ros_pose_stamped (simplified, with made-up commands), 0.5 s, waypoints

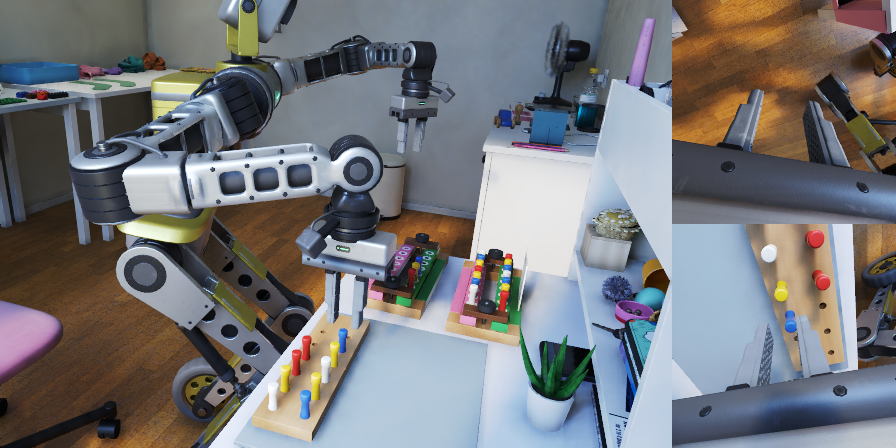R 246 -499 83, 1 1 -100, -92 38 0, 23. L 418 127 182, 0 0 -100, -83 -56 0, 39. Base. Camera 199 -1128 448, 4 94 -35, 100 -2 5
right_pose: {position: {x: 0.2455, y: -0.4990, z: 0.0831}, orientation: {x: -0.556, y: 0.831, z: 0.002, w: 0.005}}
right_gripper: {position: 0.0233}
left_pose: {position: {x: 0.4182, y: 0.1273, z: 0.1819}, orientation: {x: 0.883, y: -0.469, z: -0.001, w: 0.000}}
left_gripper: {position: 0.0391}
base: {forward: 0.0000, left: 0.0000, turn_left: 0.000}

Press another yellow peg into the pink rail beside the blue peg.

right_pose: {position: {x: 0.2326, y: -0.5195, z: 0.0698}, orientation: {x: -0.557, y: 0.831, z: 0.000, w: 0.002}}
